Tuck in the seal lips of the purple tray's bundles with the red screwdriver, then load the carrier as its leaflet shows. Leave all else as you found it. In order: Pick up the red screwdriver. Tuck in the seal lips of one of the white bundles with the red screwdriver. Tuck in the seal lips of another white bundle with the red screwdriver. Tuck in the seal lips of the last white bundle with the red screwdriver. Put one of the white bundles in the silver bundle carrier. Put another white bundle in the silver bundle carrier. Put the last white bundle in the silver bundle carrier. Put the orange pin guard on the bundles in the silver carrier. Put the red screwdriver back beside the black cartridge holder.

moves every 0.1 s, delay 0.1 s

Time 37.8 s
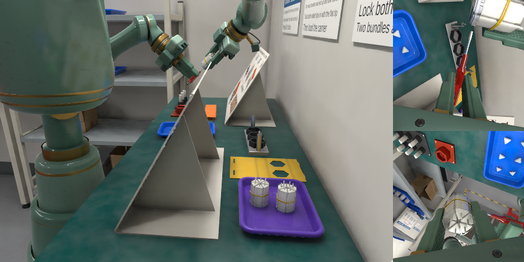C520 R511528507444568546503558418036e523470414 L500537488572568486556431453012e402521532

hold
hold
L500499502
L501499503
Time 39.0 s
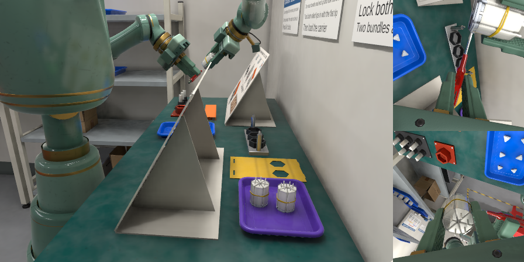C520 R511528507444568548500557418036e523470414 L502537490572568485556431453012e402520534

R497501497
L500499502
L498501498
R498501497498500501500 L497503494
R499500498496504503500 L499507492
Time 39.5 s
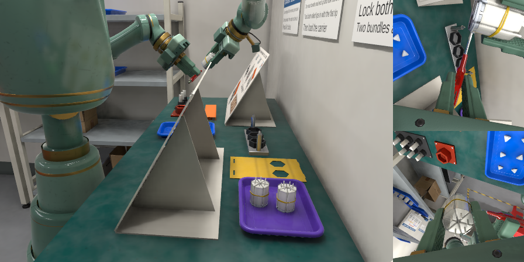C520 R511528507444568547500557418036e523470414 L501537490572568485556431453012e402520534

R499499500493509506500 L503511493
R499499500486517512500 L507511503
R499499500479525517500 L510509513
R500500500476529520500 L512504523
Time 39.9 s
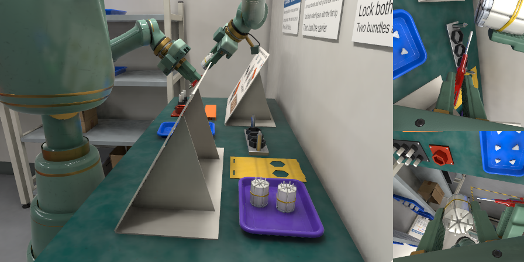C520 R510528507444568547483546413036e523470414 L503541488572568486556432453012e402521532

R499500500477528519500 L511501527
R500499500483521515500 L509499523
R500499500489513509500 L506499516
R500500499494506504500 L503499509
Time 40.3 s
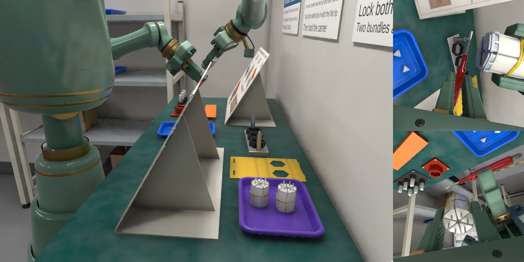C520 R511528507444568547443509418036e524468415 L507542498572568486556431453012e404517538

R499500499498502501500
hold
R500499500
R500499500
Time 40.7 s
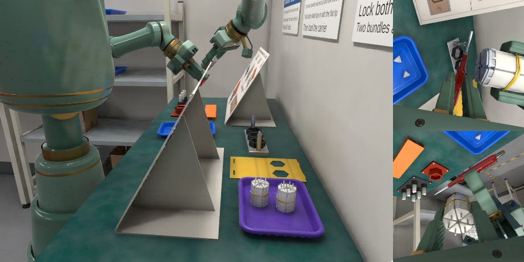C520 R510529507444568547438502422036e524468415 L508542501572568486556431453012e404516539

hold
R499500500502498499500 L499500499
R500500500505494496500 L499500498
R500499500511487491500 L498500496
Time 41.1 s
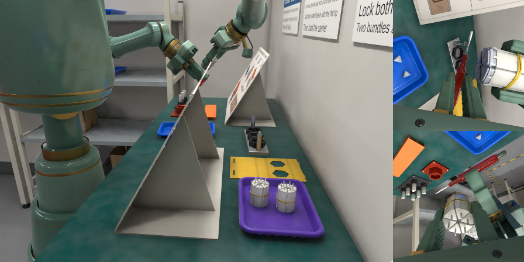C520 R510529507444568547440505420036e524468415 L508542500572568486556431453012e404516539

R499499500517479486500 L498499494
R499499499524472480500 L497499492
R500499499529465476500 L496499490
R500500499531462474500 L495499488e498506490
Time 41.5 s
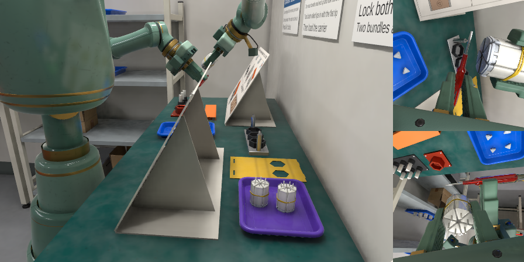C520 R511528507444568547474540412036e524469414 L507542498572568486556431453012e404517538

R499500500532461473500 L494499486
R499500500532461473500 L493499485
R499499500532461474500 L493499484
R500499500533461474500 L494498486
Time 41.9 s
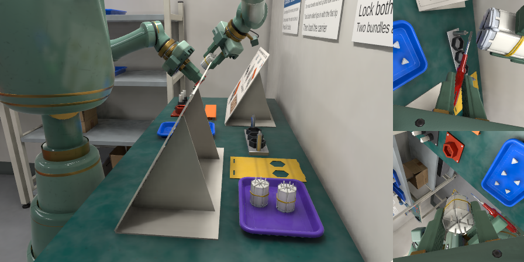C520 R510529506444568546542572444036e523472414 L505542492572568486556431453012e403520534

R500500500533461473500 L494496489
R500500500532461473500 L494494493
R499499500532461473500 L493493495
R499499500531463475500 L494493497
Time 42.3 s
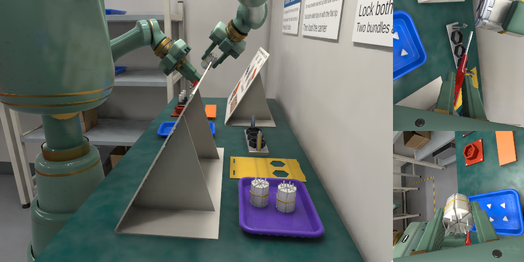C520 R511528507444568546581557515036e523474413 L502540488572568486556431453012e402521531

R500500499527467478500 L495493499
R500500500521474482500 L496494500
R500499500514483488500 L497496501
R499499500508491494500
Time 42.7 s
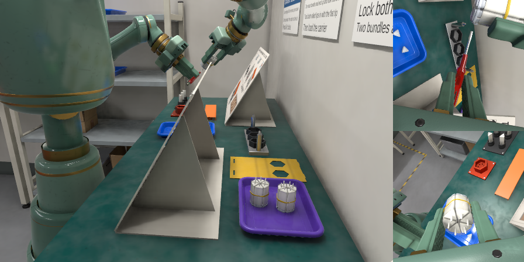C520 R510528507444568546575518564036e522475413 L500538487572568486556431453012e401521531

R500500500503496497500
R500500500
hold
hold
L501499501
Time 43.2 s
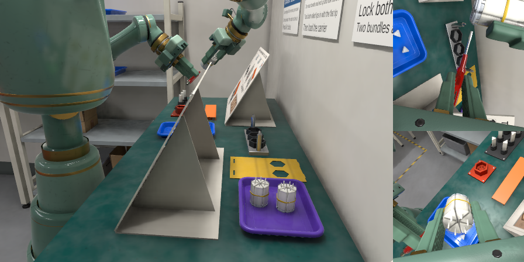C520 R511528507444569546571512569036e522475413 L500537488572568486556431453012e401521532

L502498502500499501500
L503498503
L502499504
L502499504
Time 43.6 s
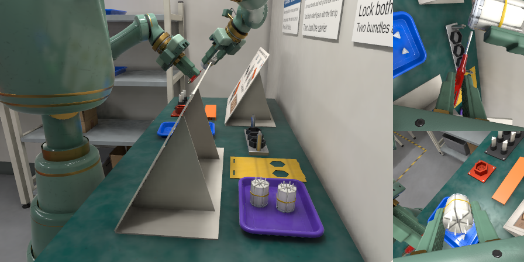C520 R511528507444569546571512569036e522475413 L501537489571569487557432454012e402521532

L501499504
L501498504
L501498504
hold
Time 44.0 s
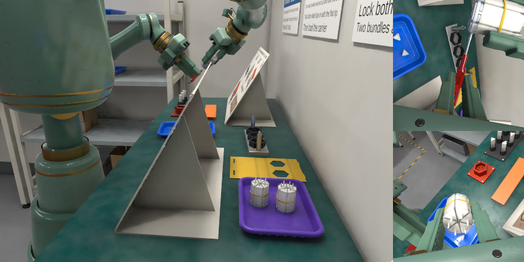C520 R511528507444568547572511569036e522475413 L502537490571569486557432454012e403520533

L501499503
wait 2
L499500499
R498501498499500501500 L497501496
R499500498496503503500 L496501493
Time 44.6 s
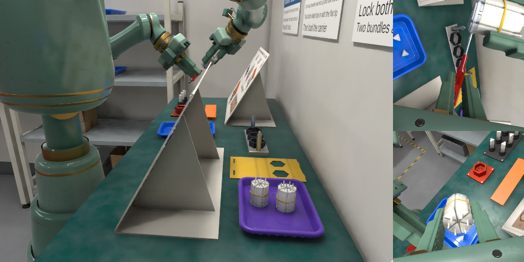C520 R511528507444568547572511569036e522475413 L502537490571569486557432454012e403520533

R499499499493509506500 L496502491
R499499500486517511500
R500500500480525517500e501496500 L499500498
R500500500474532522500
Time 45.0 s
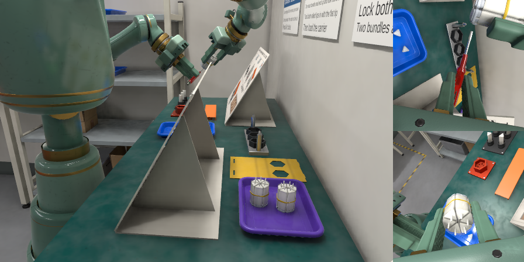C520 R510528506444569546578526556036e522475413 L500537487571569487557432454012e402521531

R500499500470536525500
R499499500468538526500
R499499500468539526500
R499500500468539526500
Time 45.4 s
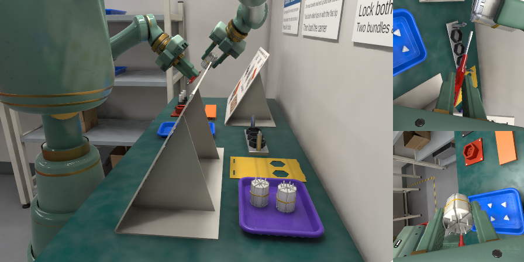C520 R511528507443568546575566495036e523473414 L500537487571569487557432454012e402521531

R500500499469539526500
R500499500472535524500
R500499500476530520500 L499499501
R499499500483521514500
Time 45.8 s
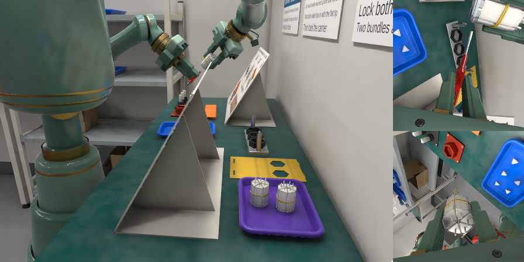C520 R511528507444568547527569433036e523472414 L500537487571569487557432454012e402521531

R499500500489513509500e501494502
R500500499494506505500 L500500500
hold
R500499500
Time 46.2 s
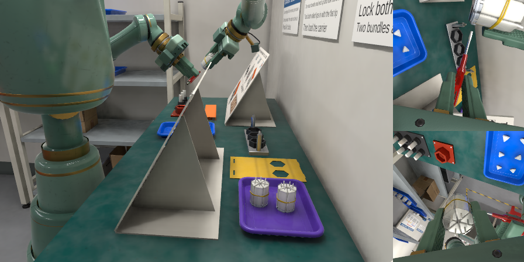C520 R510528507444568546501557418036e523470414 L500537487571569487557432454012e402521531

hold
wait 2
L501499501
L502499503500501499500
L502499504
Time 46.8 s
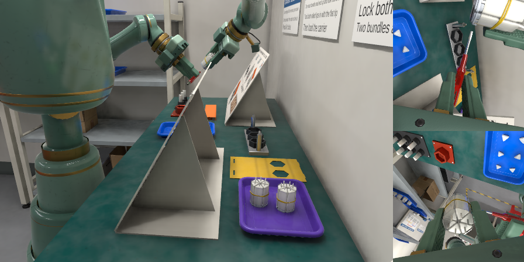C520 R511528507444568546501556417036e523470414 L500537488571569487557432454012e402521531

L502499504
L502498504
L502498504
L501499504
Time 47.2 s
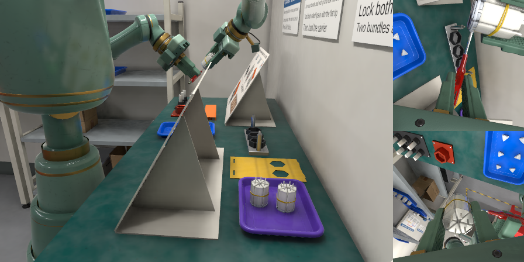C520 R511528507444568546501556417036e523470414 L502537489572568486556431453012e402520533

L501499504
L501498503501499500500
hold
hold
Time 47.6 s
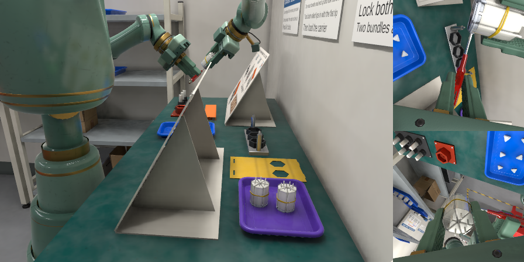C520 R511528507444568547500557418036e523470414 L502537490571568486556432453012e403520534

L500499502
L498500497
R498501498498501501500 L496502493
R499500498496504503500 L499507490
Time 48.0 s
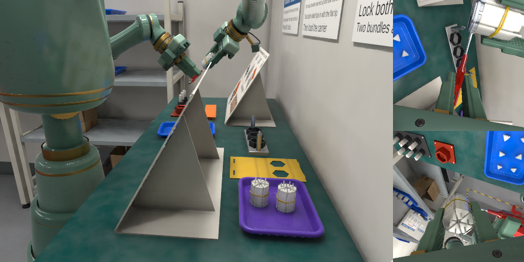C520 R511528507444568547500557418036e523470414 L502537489572568487556432453012e403520533

R500499499493509506500 L503512493
R500500500486517512500 L507512503
R500500500479525517500 L510508513
R499500500476529519500 L511503523
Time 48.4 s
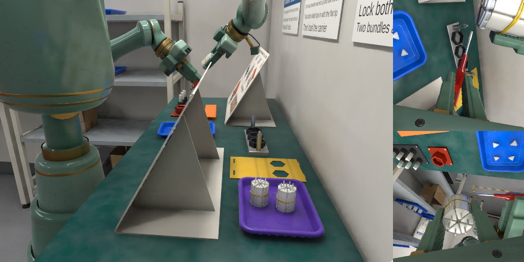C520 R511528507444568547478542412036e524469414 L503541489572568487556432453012e403521531

R499499500477528519500 L510500528
R500499500483521515500 L508500524
R500499500489513510500 L506499517
R500500500495507504500 L503499509
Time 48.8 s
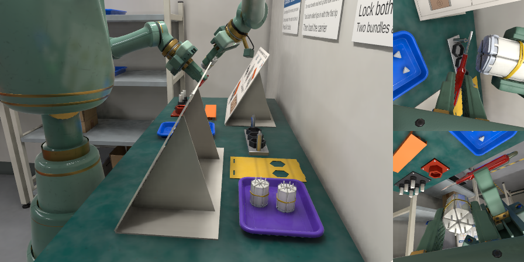C520 R511528507444568547441506419036e524467415 L508542499572568487556432453012e404517537

R499500500498502501500
hold
R499499499500500500500
hold
